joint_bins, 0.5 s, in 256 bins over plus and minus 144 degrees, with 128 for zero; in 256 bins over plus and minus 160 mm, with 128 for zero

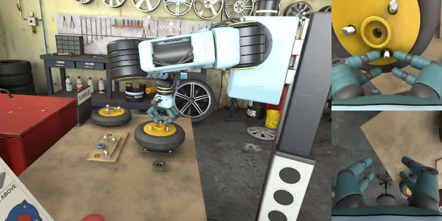R joints 103 47 -108 110 -85 78 153, 445 -167 171, 0 0 -100, 3 100 0, 58, tips 18 -37 131, 19 37 131, -19 37 131, -19 -37 131. L joints 80 30 -101 114 -106 79 88, 366 54 73, 1 0 -100, 100 2 1, 21, tips 19 18 109, 19 -19 109, -19 -17 109, -19 18 109. Torso joints 722. Base. Camera -8 779 426, 42 -84 -34, -89 -46 5

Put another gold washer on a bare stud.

128 128 128 128 128 128 128 133 128 128 128 128 128 128 128 128 128 128 128 128 131 130 131 120 134 130 109 48 128 128 128 128 128 128 128 128 128 128 128 128 128 128 128 128
